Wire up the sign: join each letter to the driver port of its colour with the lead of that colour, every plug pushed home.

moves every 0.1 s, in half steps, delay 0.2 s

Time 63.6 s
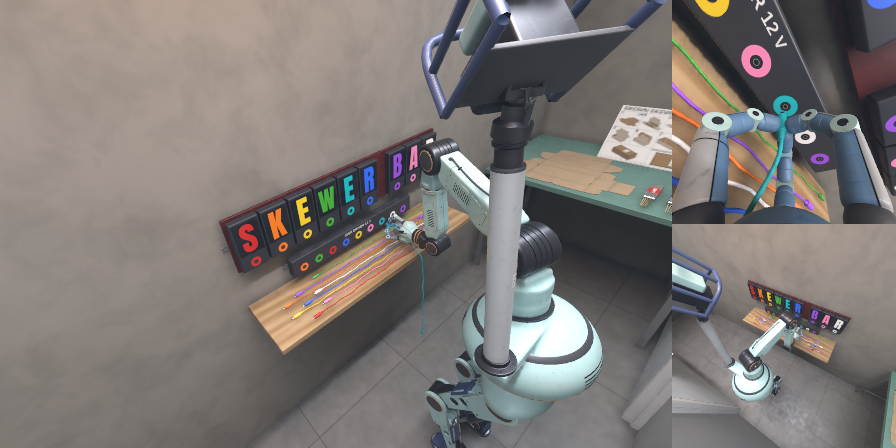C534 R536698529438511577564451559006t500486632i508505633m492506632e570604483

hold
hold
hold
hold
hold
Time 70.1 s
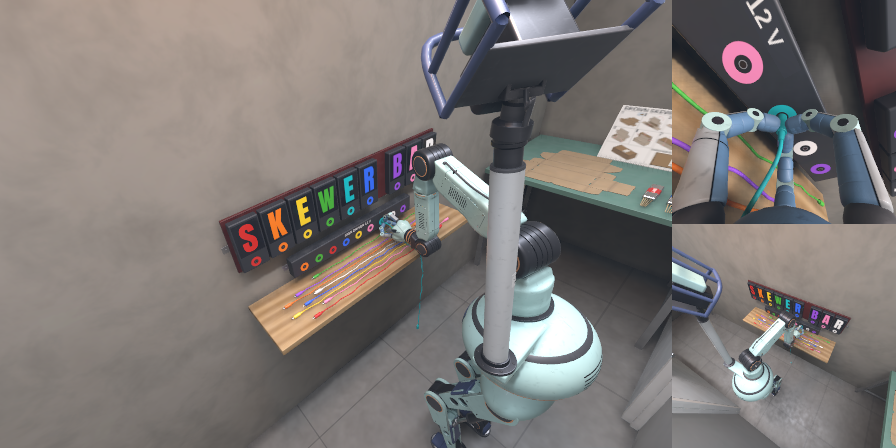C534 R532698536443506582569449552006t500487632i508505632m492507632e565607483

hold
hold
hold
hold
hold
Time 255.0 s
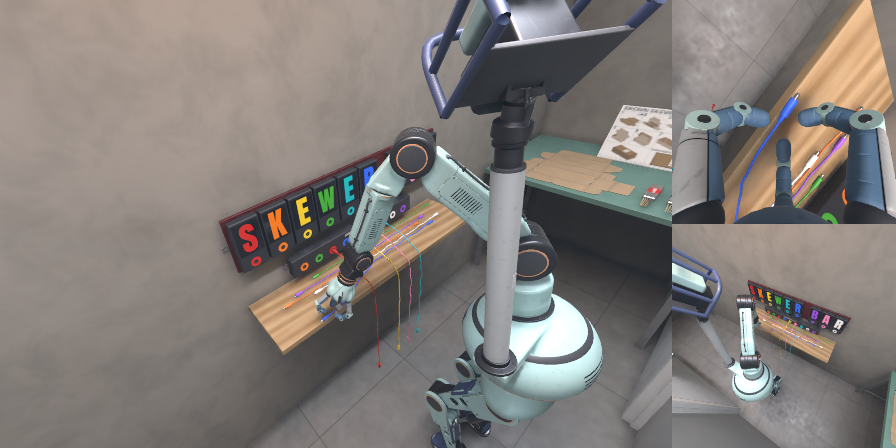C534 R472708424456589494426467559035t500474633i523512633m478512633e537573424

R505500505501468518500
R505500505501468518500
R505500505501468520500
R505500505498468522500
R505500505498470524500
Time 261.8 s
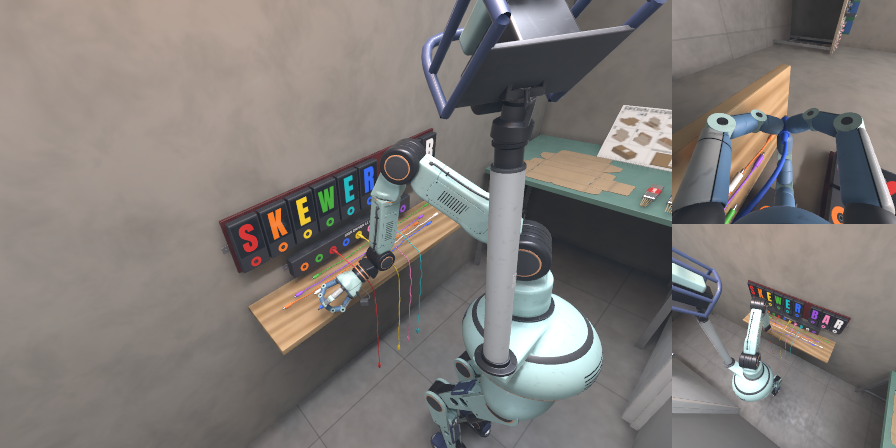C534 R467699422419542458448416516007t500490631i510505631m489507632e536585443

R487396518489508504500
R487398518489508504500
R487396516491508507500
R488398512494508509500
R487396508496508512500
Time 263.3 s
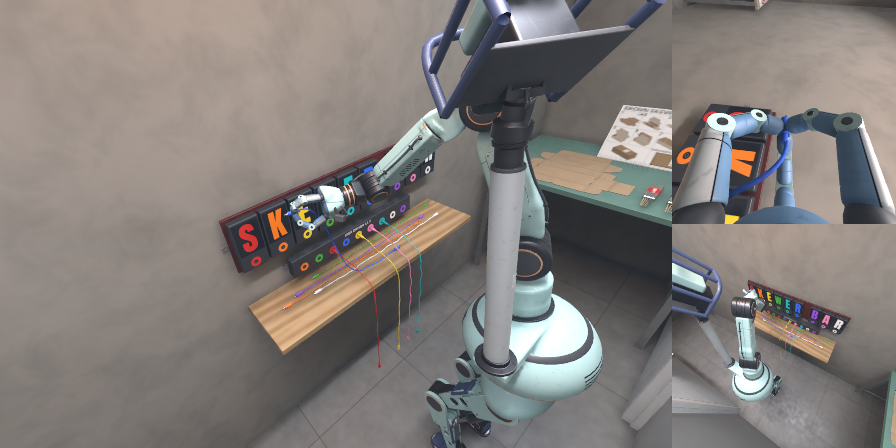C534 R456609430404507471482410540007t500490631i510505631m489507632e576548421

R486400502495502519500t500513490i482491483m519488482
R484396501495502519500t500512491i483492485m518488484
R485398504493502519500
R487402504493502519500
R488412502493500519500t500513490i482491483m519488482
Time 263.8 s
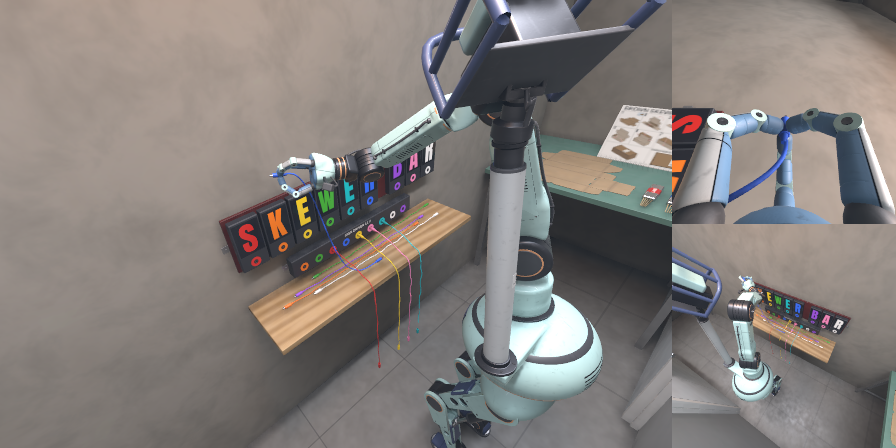C534 R451580431404488474499411545007t500490631i510506631m489507632e582545418

R488428502495500515500t500515488i480489480m521487479
R489444502496500512500t500517486i478488477m523486476
R494454501496500510500t500516487i478489478m523486477
R496460501496500510500t500513490i482491483m519488482
R496462501496500510500t500512491i483491485m518489484
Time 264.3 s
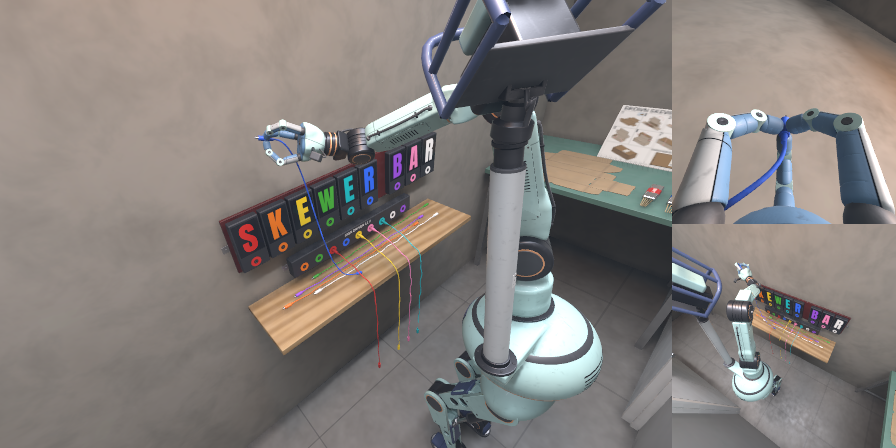C534 R448557432407473475512414550007t500490631i510506631m489507632e583545417

R494462501497500508500
R494462501497500508500
R494462501497500508500
R494464501497498508500
R496466501497498508500
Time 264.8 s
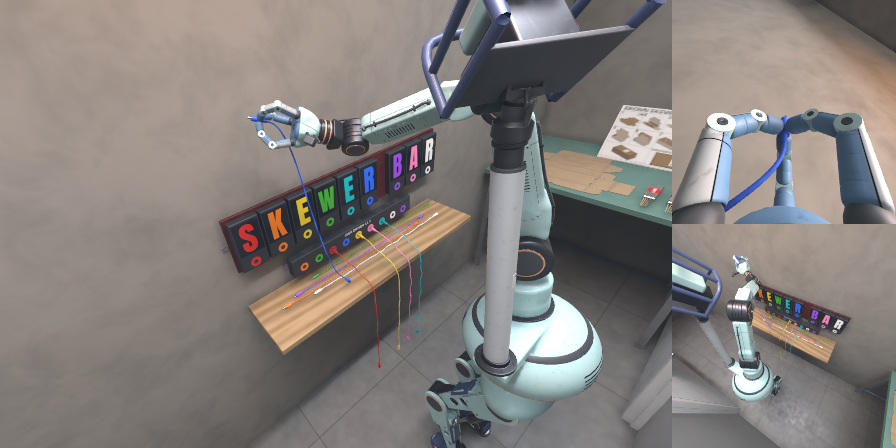C534 R447546432410465476519417553007t500490631i510506631m489507632e582545417

R498476502499500506500
R498482500499500504500
hold
hold
hold
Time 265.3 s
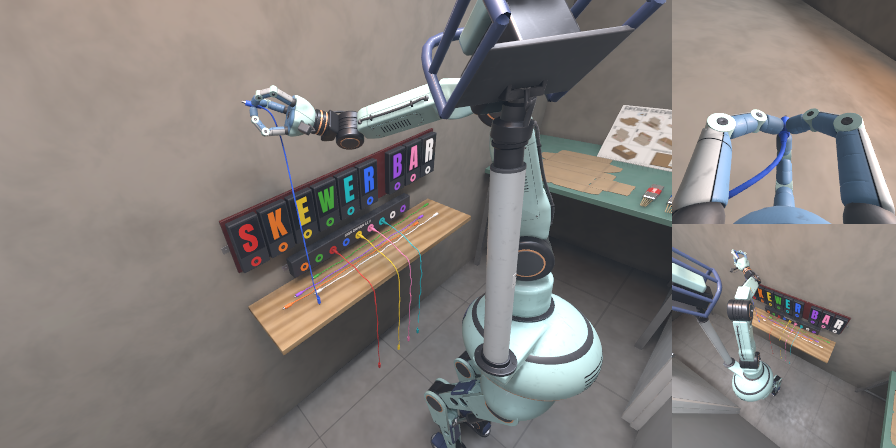C534 R446538432412459476523419555007t500490631i510506631m489507632e581546417

hold
hold
hold
R508500499
R521498497498498498500
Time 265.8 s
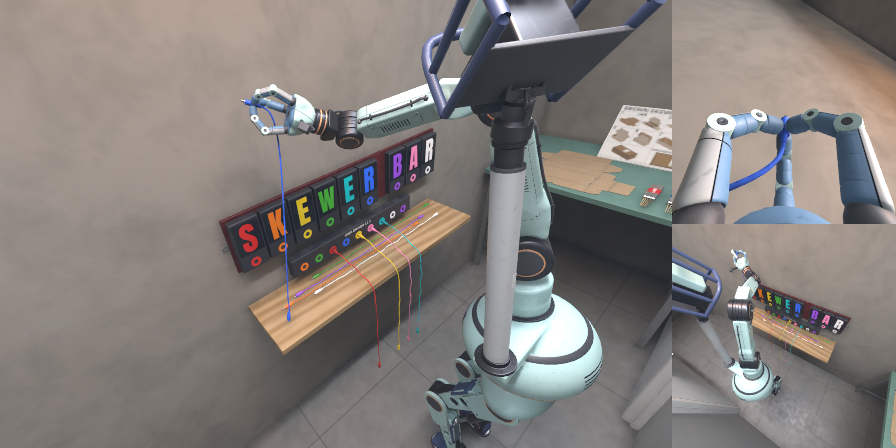C534 R445538432412459476523419555007t500490631i510506631m489507632e581546417

R540498492499496494500
R552498490497494491500
R559496488497492491500t499513490i482491484m520488482
R561496488497492491500t499515489i480490481m522487479
R563498488497494491500t499517487i478488478m524486476
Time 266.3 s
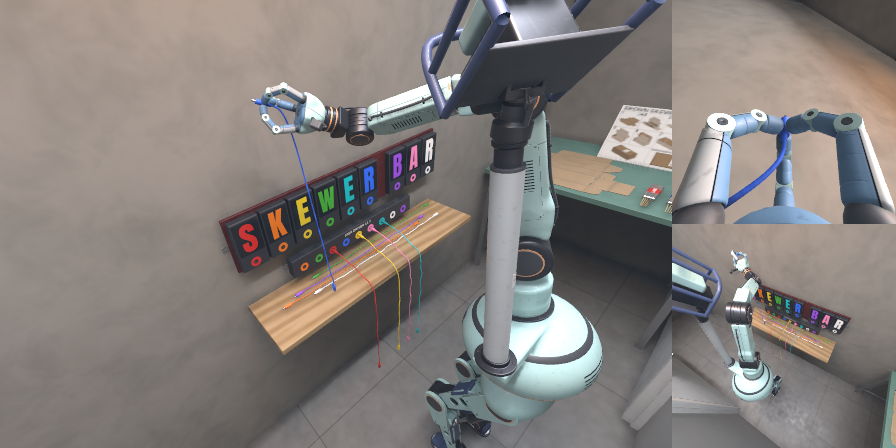C534 R453538431411462474518420556007t500490631i510506631m489507632e588544414

R563498488499496492500t499517485i477488476m525485474
R561498488499496492500t499517485
R563498488500496490500t499517485
R563498488500496490500
R563496486499498492500
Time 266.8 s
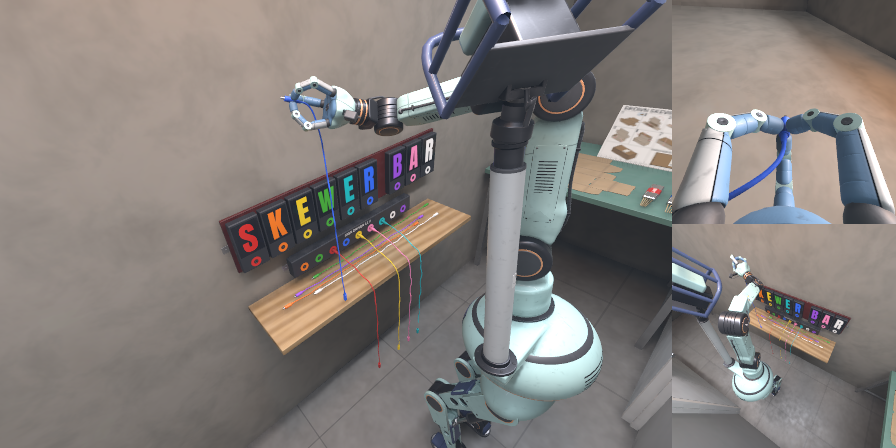C534 R471537427410468470509420559007t500490631i510506631m489507632e604542407

R561496488499498492500
R561498488501500492500
R563500488501502492500
R563502488501502492500
R554520495504502490500
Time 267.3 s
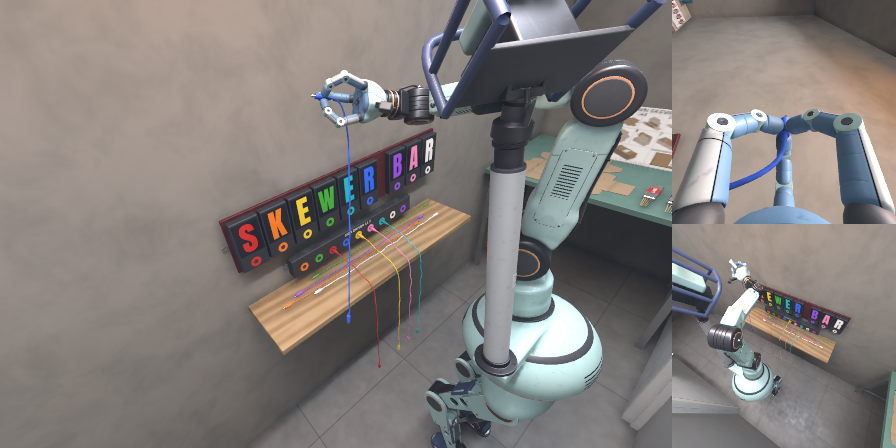C534 R486537425408475469502420559007t500490631i510506631m489506632e619543396

R540542503508504489500
R526568513510502488500
R519590521509500485500
R514602527507500483500
R514602527505498485500
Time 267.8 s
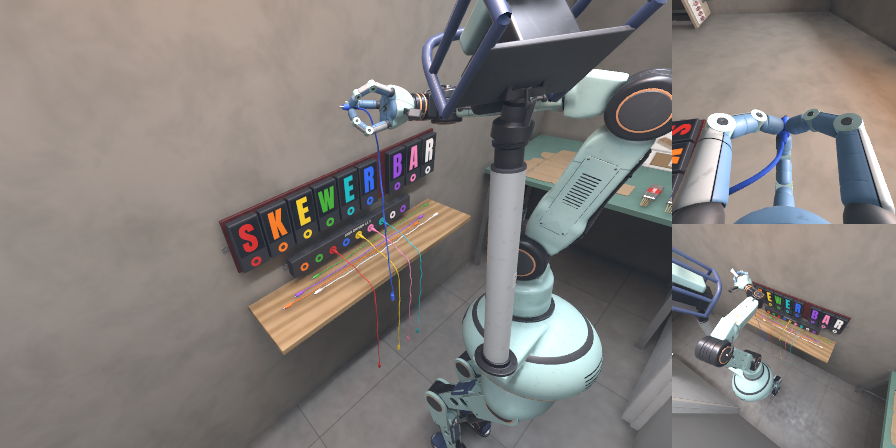C534 R501543423406484471497417556007t500490631i510506631m489506632e625545385

R514602525503496484500
R512602524499496484500
R512600524495494483500t499517486i478487477m526486473
R514604527493492483500
R514602527488490486500
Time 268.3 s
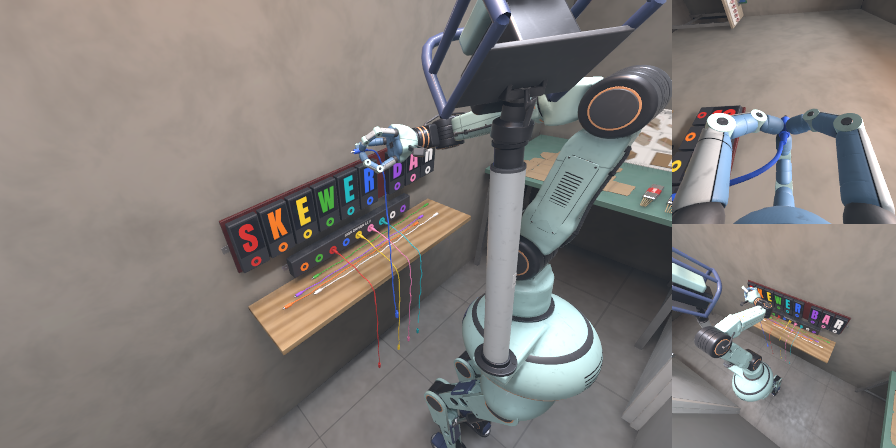C534 R505574431405500469483417552007t500490631i510506631m489506632e615543386

R512602526484490487500
R512602526480490487500
R514604527476488488500t499516487i479488479m524487475
R514602527473488489500t499513491i483490485m521489481
R514606527471488493500t499512490
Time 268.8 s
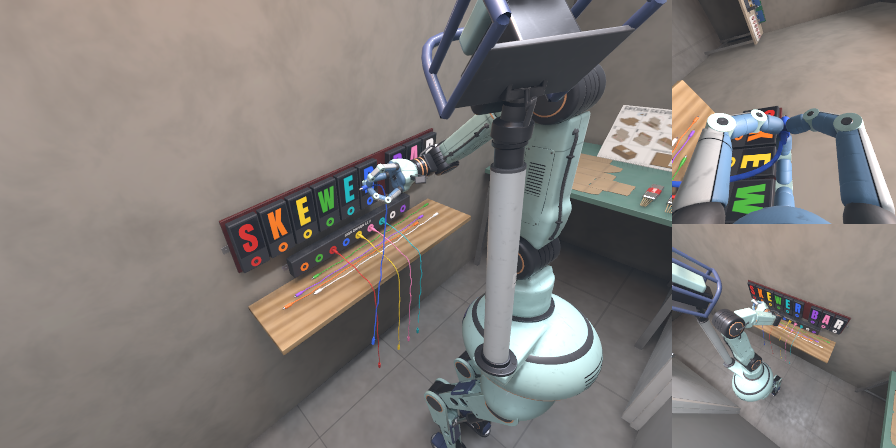C534 R509604438409507460467428561007t500490631i510506631m489506632e599542406

R514604527468490495500t499513490
R512604526468490497500t499512491i484491486m520489482
R512606526467490501500t499512491
R514606527469490503500t499512491
R514606527472492508500
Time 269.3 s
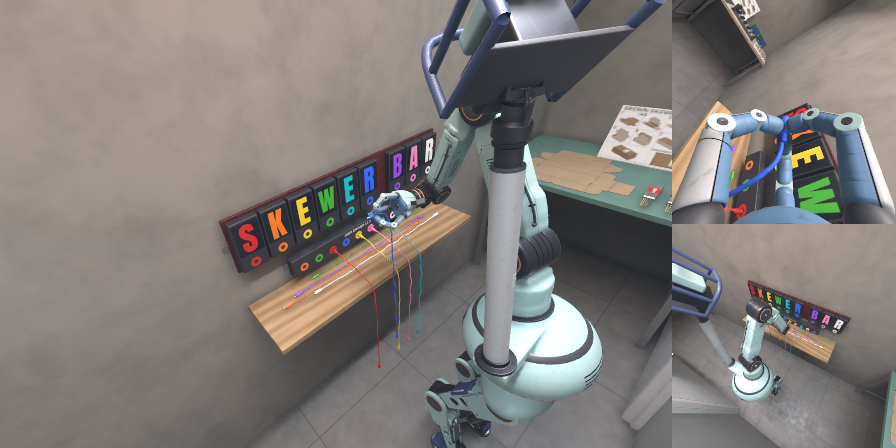C534 R513629444413500450458447573007t500490631i510506631m489507632e581554442

R514606525476492510500
R512602524480494511500
R511594522486496512500t499513490i483491484m521488480
R510574516490496511500t499512490i483491485m520489481
R506548511495498507500t499512491i484491486m520489482
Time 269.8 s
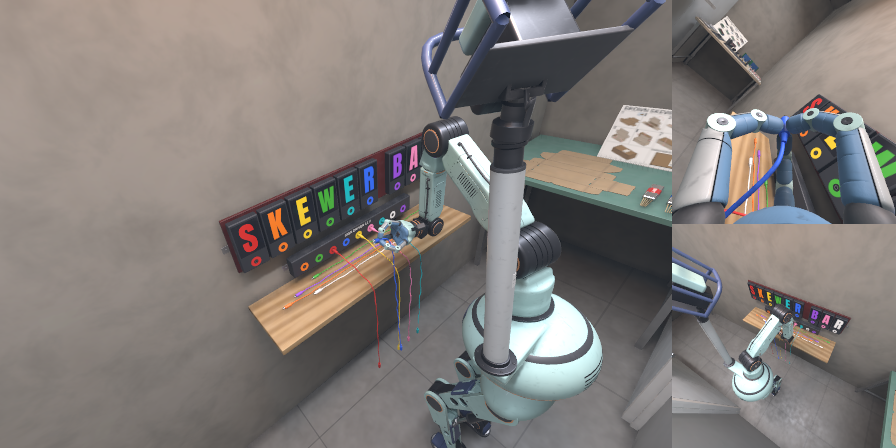C534 R517660452419479445454465581007t500490631i510505631m489507632e570587474

R503522505499500504500t499512491
Rt499512491
Rt499512491
Rt499512491
hold
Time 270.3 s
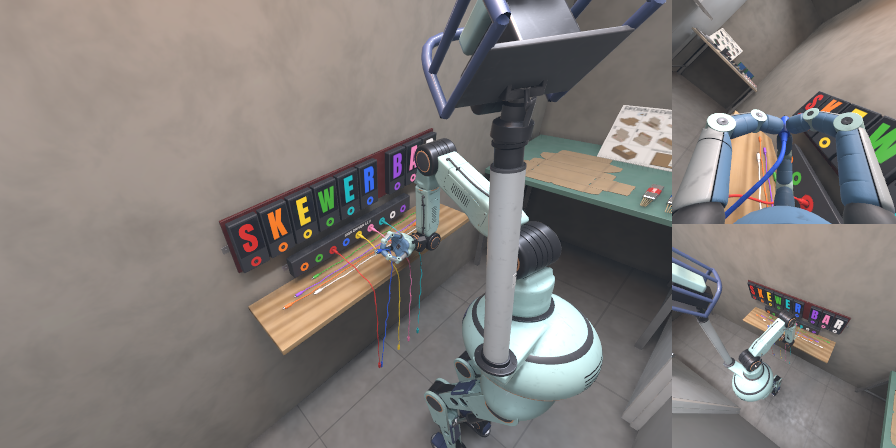C534 R519672454422471445454466582007t500490631i510505631m489507632e567603482

hold
hold
R498502502496504497500t499513490i482491484m521487479
R497504506495510495500t499515489i481490482m523487477
R496508510491520492500t499515488
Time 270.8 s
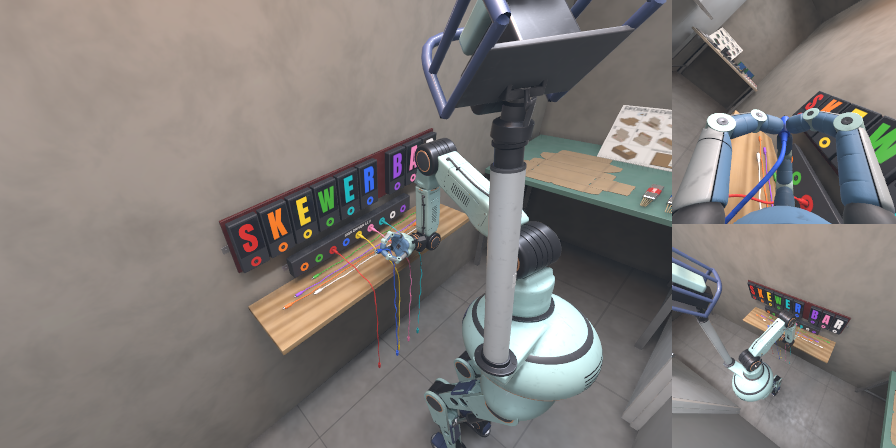C534 R519672454422471445454466582007t500490631i510505631m489507632e567603482

R494510511489528490500t499515488i480490481
R491512515488532488500t499515488m523486476
R491514517488534488500t499515488
R491514517488534486500t499515488
R491514517490534484500
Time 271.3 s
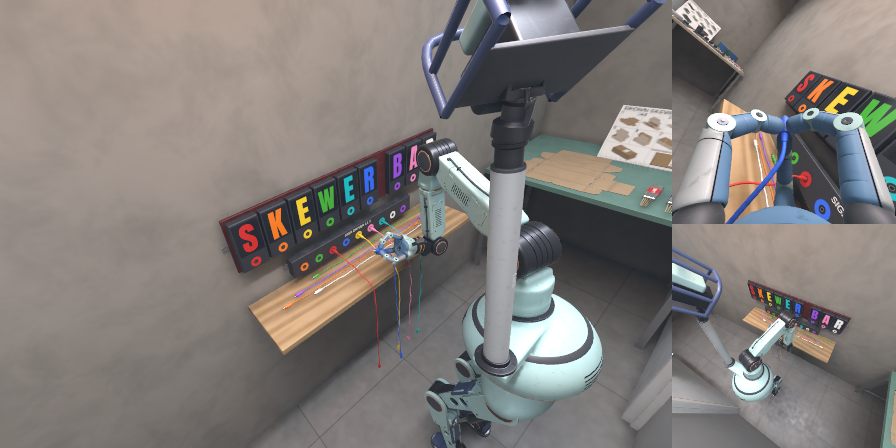C534 R517674458411473464470476592007t500490631i510506631m489507632e569604482

R489516518493534483500
R488518522495534481500
R486518524497534481500t499516487i479489480m524486474
R486518524501532480500t499518484i477488476m526484470
R486520526503532480500t499520482i475486472m528483466
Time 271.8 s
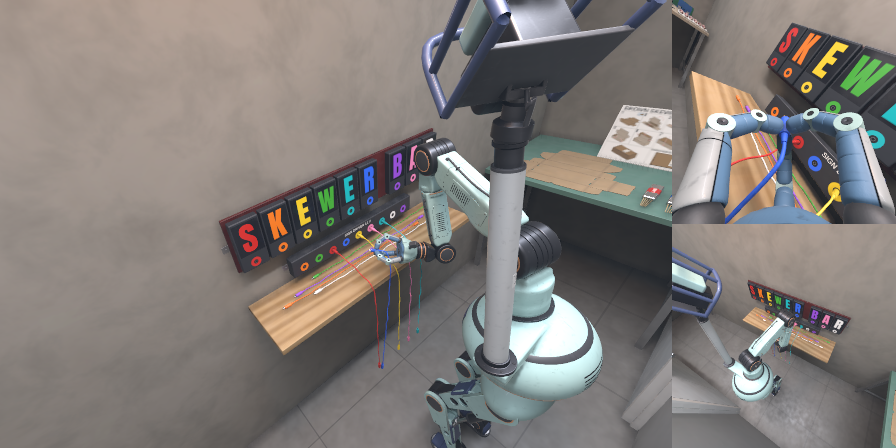C534 R514679464401486497499486599007t500490631i510506631m489507632e566602481

R483520528505532481500t499521481i474486470m529483464
R481520529509532481500t499521481
R483522530512532480500t499521481
R483524532512532480500t499521481
R481524531513532484500t499521481
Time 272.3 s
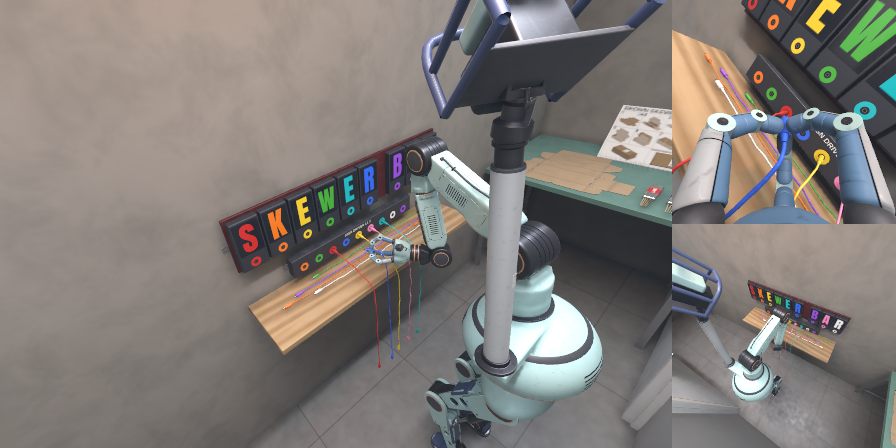C534 R510684471403502523523482596007t500490631i510506631m489507632e557599474

R479524531515532484500t499521481
R481526531515532484500t499521481
R480526533514534488500t499521481
R478526533514534490500t499521481
R479524531515532492500t499521481
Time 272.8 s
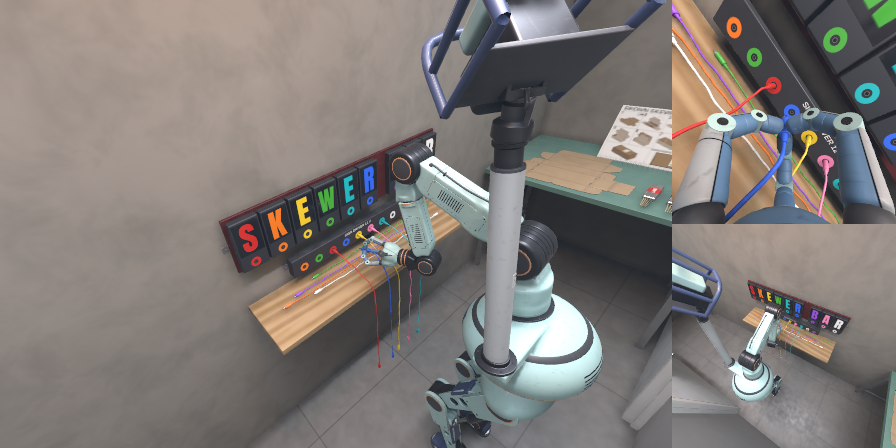C534 R505692482416512554546463581007t500490631i510505631m489507632e544599464

R476522533515530494500t499521481
R474516536511524496500t499521481
R472512536506518499500t499521481
R477506529t499521481
R483502519t499519484i476488476m527484469
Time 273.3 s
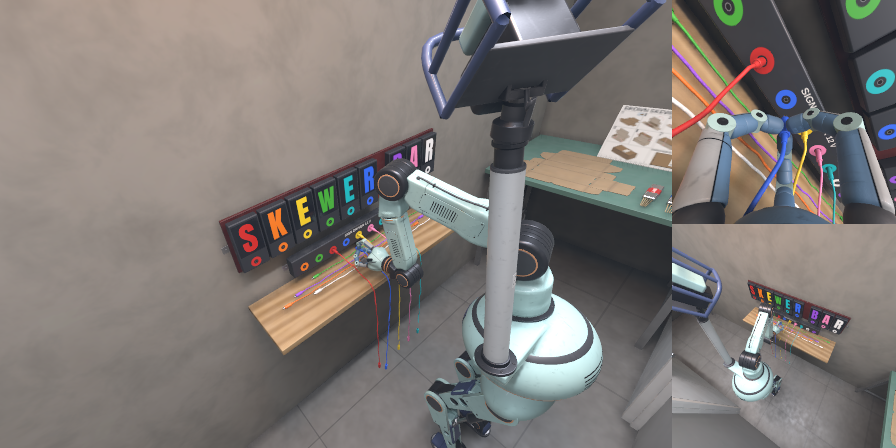C534 R499698492435509576563451560007t500490631i510505631m489507632e532606454

R490500511t499515487i480490481m524485474
Rt499515488i480490482m523486476
Rt499515488
Rt499515488
Rt499515488
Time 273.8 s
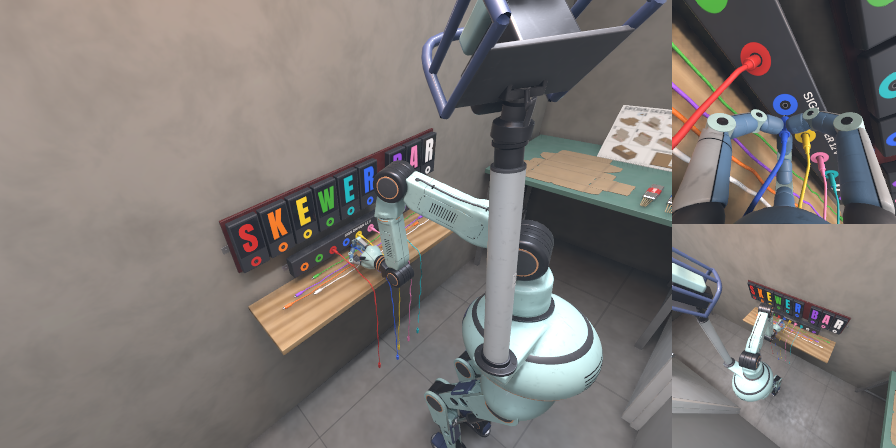C534 R496699496438508578566450557007t500490631i510505631m489507632e531607454

Rt499515488
Rt499515488
Rt499515488
Rt499515488
Rt499515488
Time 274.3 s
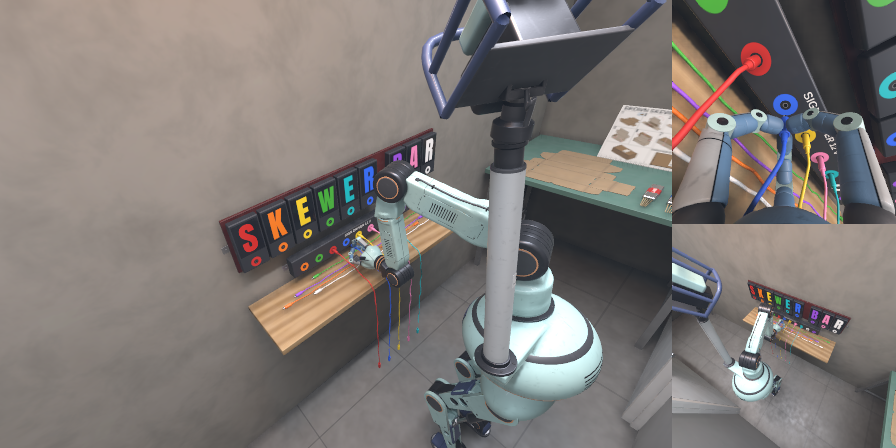C534 R496699496438508578566450557007t500490631i510505631m489507632e531607454

Rt499515488i481491482
Rt499515488m524486475
Rt499515488
Rt499515488
Rt499515488
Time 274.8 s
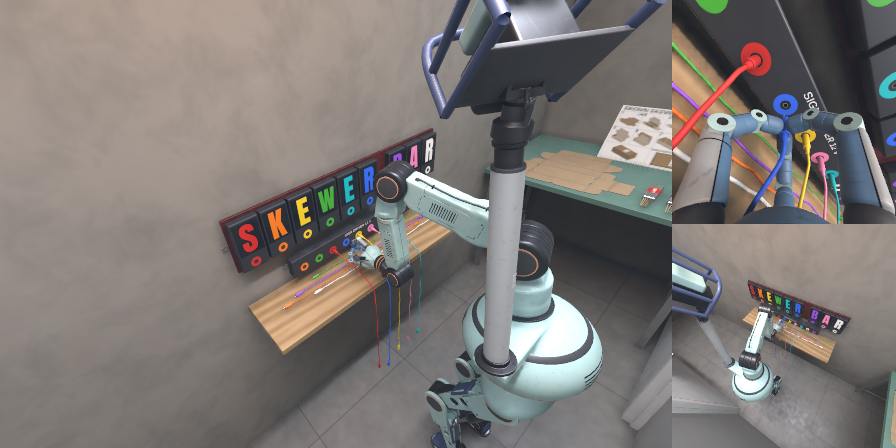C534 R496699496438508578566450557007t500490631i510505631m489507632e531607454

Rt499515488
Rt499515488
Rt499515488
Rt499515488
Rt499515488
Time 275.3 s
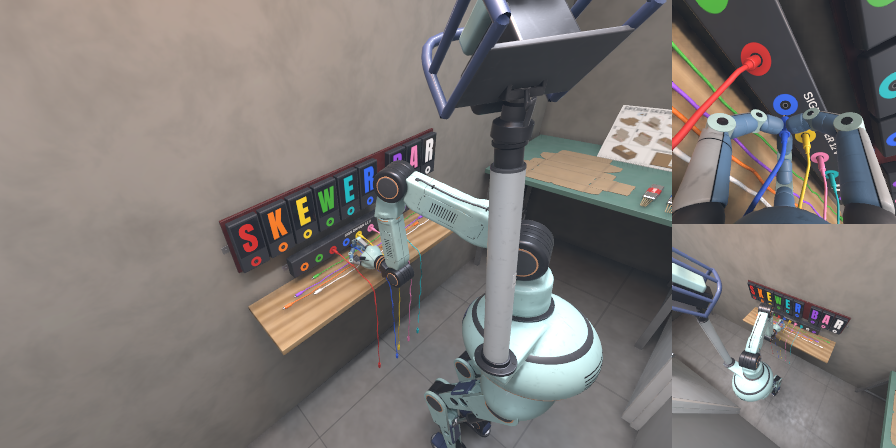C534 R496699496438508578566450557007t500490631i510505631m489507632e531607454

Rt499515488i481491483
Rt499515488
Rt499515488
Rt499515488
Rt499515488m524485475
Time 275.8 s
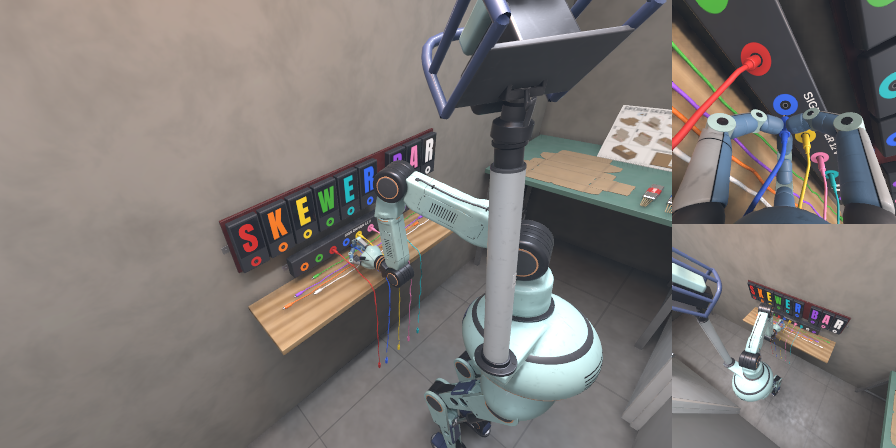C534 R496699496438508578566450557007t500490631i510505631m489507632e531607454

Rt499515488
Rt499515488
Rt499515488
Rt499515488
Rt499515488
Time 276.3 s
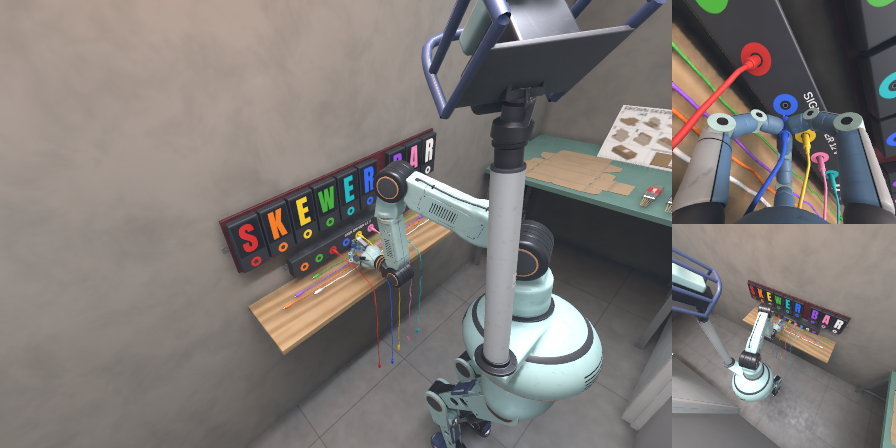C534 R496699496438508578566450557007t500490631i510505631m489507632e531607454

Rt499515488
Rt499515488
Rt499515488
R497500504t499515488
R492500509502500500500t499515488
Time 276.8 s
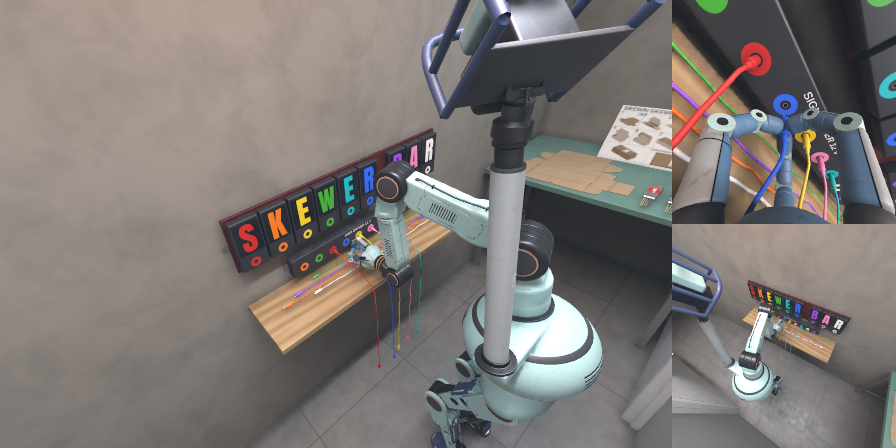C534 R496699496438508578566450557007t500490631i510505631m489507632e531607454

R487500514t499515488
R483502519504498503500t499515488
R480502521t499515488i481492483
R481500519t499515488
R485500518t499515488
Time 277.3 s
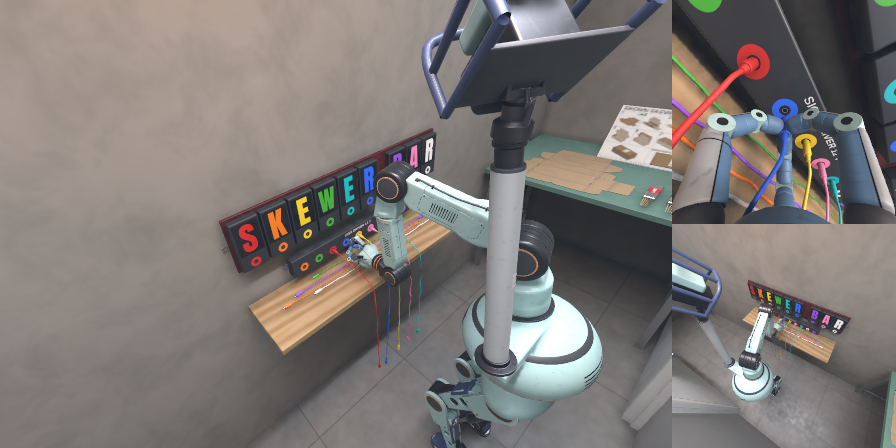C534 R493699499438506578566450556007t500490631i510505631m489507632e532608455

R485500520t499516487i479491482m525485473
R482500521t498518485i477489478m527483469
R482500521t498520482i475488475m529482465
R487500516t500521481i473484470m528483468
R487500518
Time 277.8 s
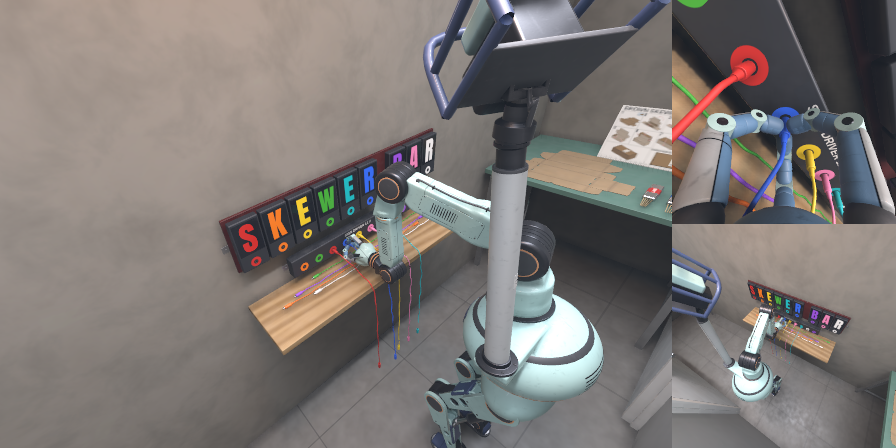C534 R490699502437505578566450556007t500490631i510506630m489507631e532608456

hold
hold
hold
hold
hold
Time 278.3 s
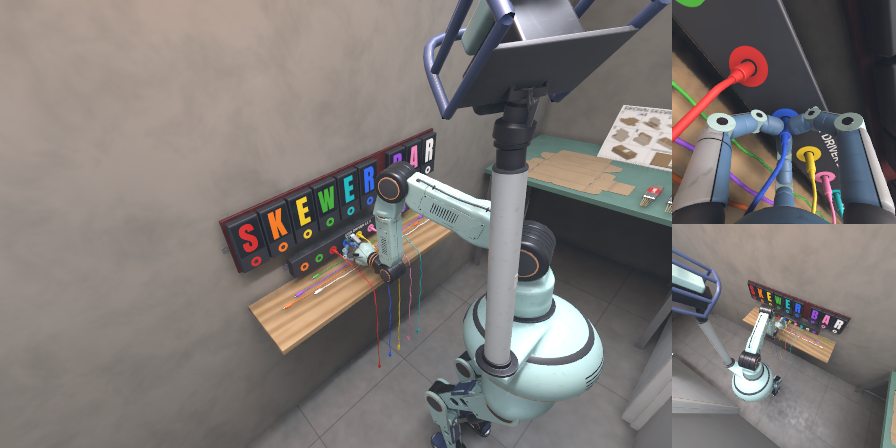C534 R490699503437505578566450556007t500491630i511506630m489507631e532608456

hold
hold
hold
hold
hold
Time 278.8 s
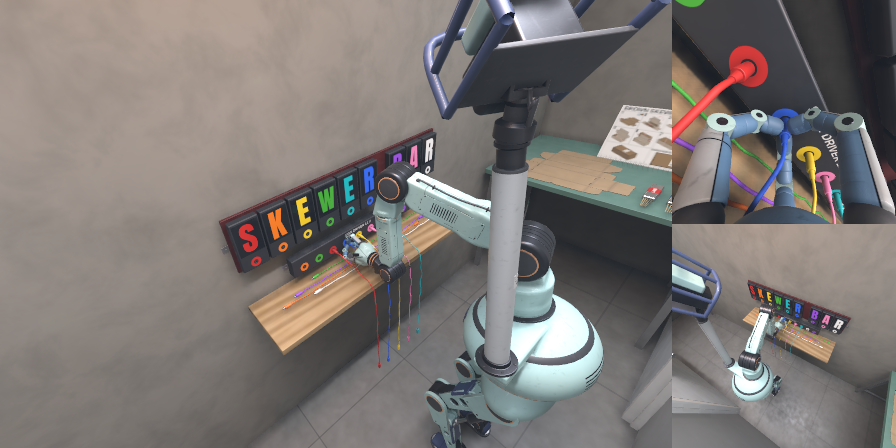C534 R490699503437505578566450556007t500491630i511506630m489507631e532608456

hold
hold
hold
hold
hold
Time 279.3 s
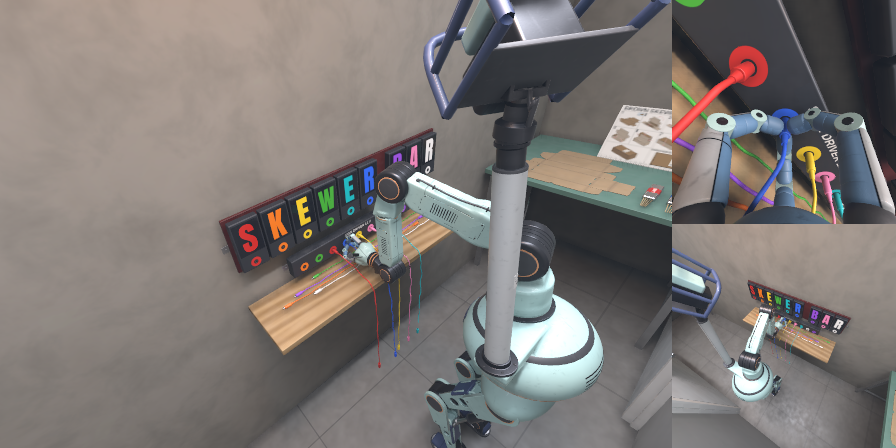C534 R490699503437505578566450556007t500491630i511506630m489507631e532608456

hold
hold
hold
hold
hold
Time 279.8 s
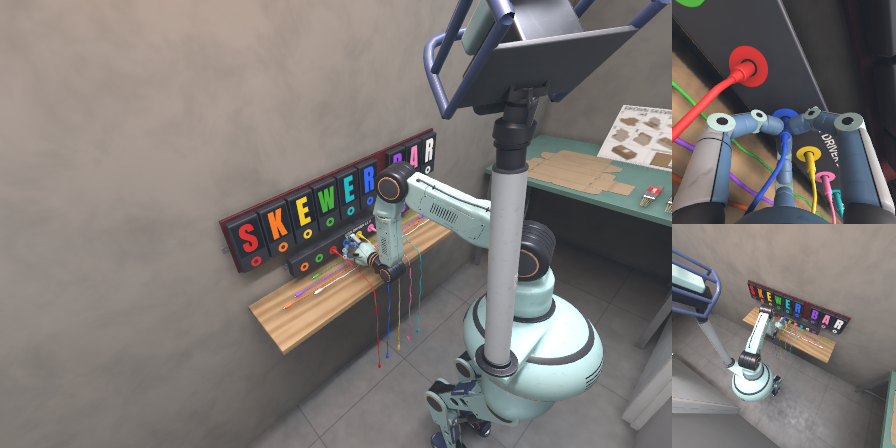C534 R490699503437505578566450556007t500491630i511506630m489507631e532608456

R495500507
R500500500
R500500500
R500500500
hold
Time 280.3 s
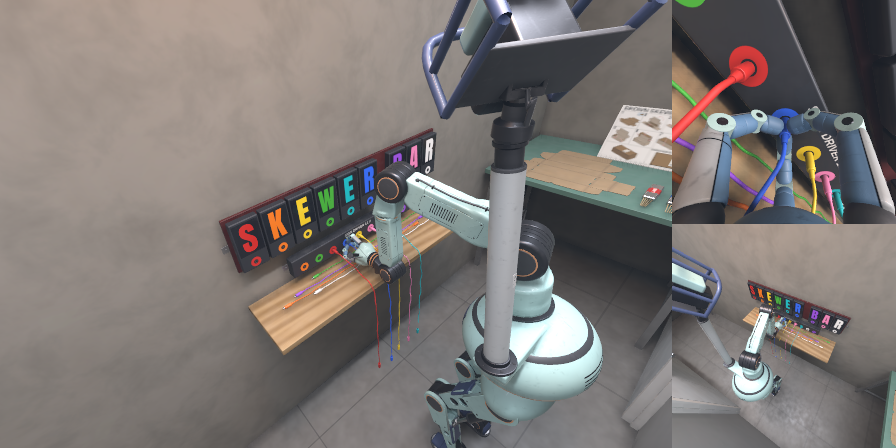C534 R490699503437505578566450556007t500491631i510506630m489507632e532608456

Rt500519483i475486474m526485472
Rt500516487i479488480m523487478
Rt500515488i479488481m522487479
hold
hold
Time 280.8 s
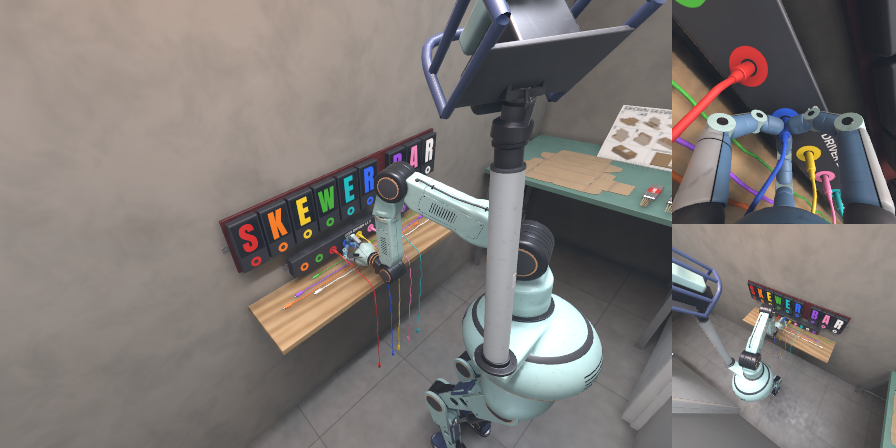C534 R490699503437505578566450556007t500491631i510506631m489507632e532608456

hold
hold
hold
hold
hold
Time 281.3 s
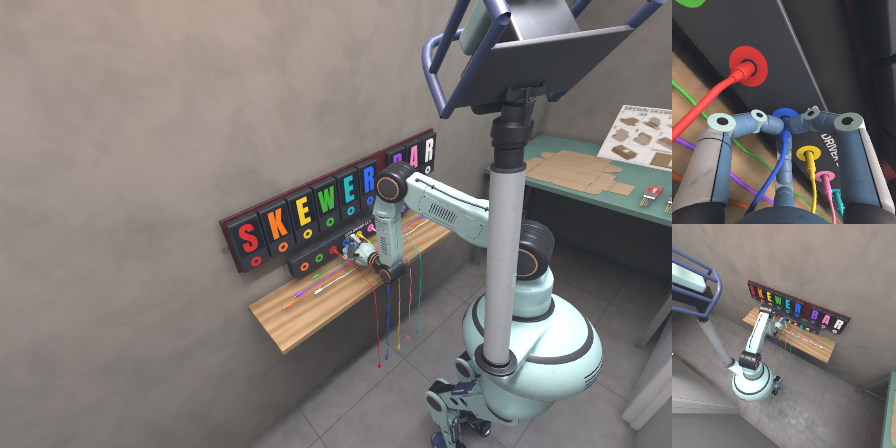C534 R490699503437505578566450556007t500491631i510506631m489506632e532608456

hold
hold
hold
hold
hold
